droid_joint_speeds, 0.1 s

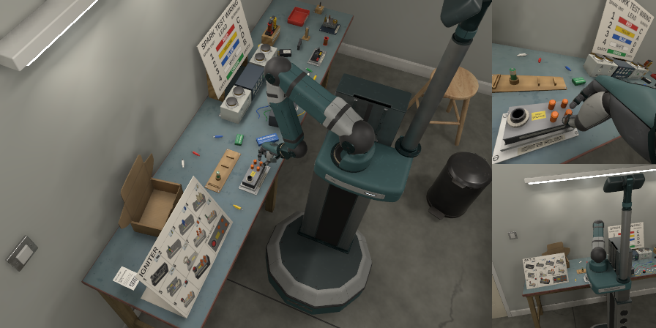R joints 105 67 138 -69 32, 0 -353 72, 26 -26 -93, -64 -77 3, 9, tips 15 30 125, 15 65 126, 7 44 65. Torso joints 791. Base. Camera 1016 39 1614, -52 -24 -82, -41 91 0

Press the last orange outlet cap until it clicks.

[0.00, 0.00, 0.00, 0.00, 0.00, 0.87, 0.000, 0.000, 0.000, 0.000, 0.000, 0.000, 0.000, 0.000, 0.000, 0.000, 0.000, 0.000, 0.00]
